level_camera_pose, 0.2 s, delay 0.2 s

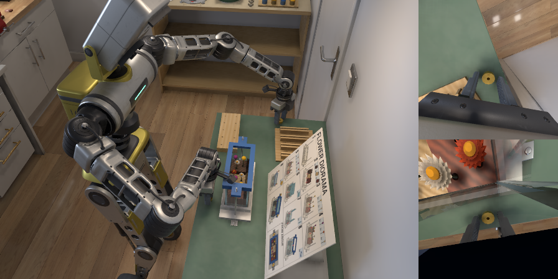R -27 1043 757, 0 100 0, -13 0 -99, 40. L 289 1043 1169, 0 100 0, 71 0 71, 40. Base. Camera 1065, -2 71 71, 100 2 0
R493761439500600500487500401040 L572761542500600500571500571040 B500500500

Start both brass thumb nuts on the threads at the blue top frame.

R493762439500600500487500401040 L572762542500600500571500571040
